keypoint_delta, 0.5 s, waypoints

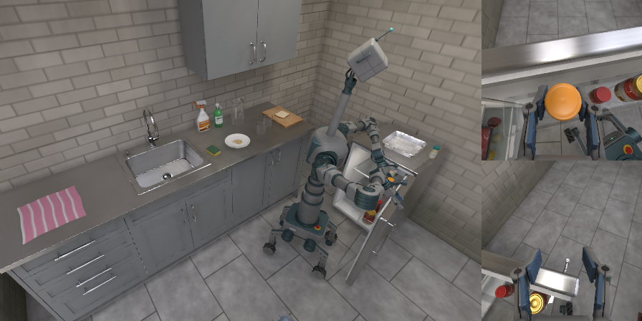R 906 1099 1001, 67 66 -35, -45 -1 -89, 62. L 1025 1225 1292, 38 72 -58, -84 0 -54, 42. Base. Camera 1331, 0 62 78, 100 0 0

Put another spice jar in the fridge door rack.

R500500500500500500500500500 L498564487503499505489499492 B500500500
